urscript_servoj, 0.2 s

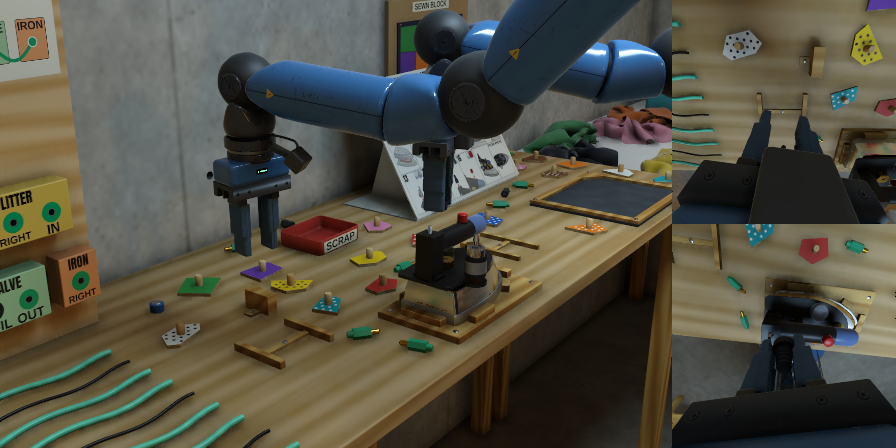R joints -47 36 67 0 -102 -160, 462 197 188, 0 0 -100, 46 -89 0, 26. L joints 22 34 61 0 -96 -22, 595 420 142, 0 0 -100, 0 -100 0, 33. Torso joints 845. Base. Camera -305 1007 536, 73 -60 -33, -64 -77 -2
servoj([-0.8227, 0.6275, 1.1667, 0.0022, -1.7885, -2.8009]) # right
rq_move(186) # right
servoj([0.3766, 0.5991, 1.0733, 0.0014, -1.6757, -0.3778]) # left
rq_move(166) # left
set_torso([0.845])
set_base([0.000, 0.000, 0.0000])

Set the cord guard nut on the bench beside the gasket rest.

servoj([-0.7542, 0.5676, 1.2822, 0.0037, -1.8562, -2.5198]) # right
rq_move(213) # right
servoj([0.3757, 0.5992, 1.0733, 0.0009, -1.6757, -0.3770]) # left
set_base([0.000, 0.000, -0.0003])
